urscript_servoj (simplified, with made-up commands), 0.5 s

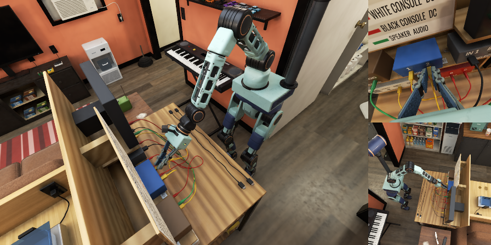R joints -8 40 0 106 23 -16 -16, 721 61 186, 76 -1 -65, -2 -100 0, 13. Torso joints 429. Base. Camera 800 487 889, -32 -58 -74, -80 59 -11
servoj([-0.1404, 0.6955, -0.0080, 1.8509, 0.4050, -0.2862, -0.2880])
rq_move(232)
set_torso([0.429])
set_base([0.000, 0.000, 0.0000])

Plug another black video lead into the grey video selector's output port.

servoj([-0.1420, 0.6825, -0.0085, 1.8652, 0.4058, -0.2874, -0.2877])
rq_move(198)
